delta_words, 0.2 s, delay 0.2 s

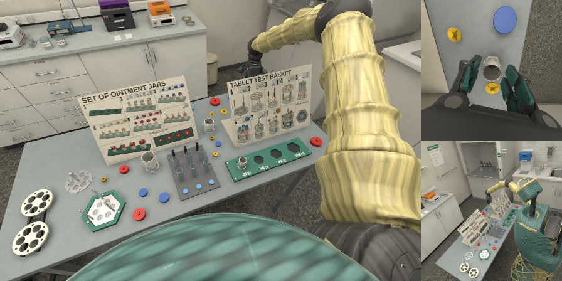R 220 656 913, 0 100 -1, -9 1 100, 52. Base. Head -20 51. Camera 1602, 0 78 62, 100 0 0

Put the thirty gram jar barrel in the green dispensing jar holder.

R down 12 near 1 tipaway 0 B500500500
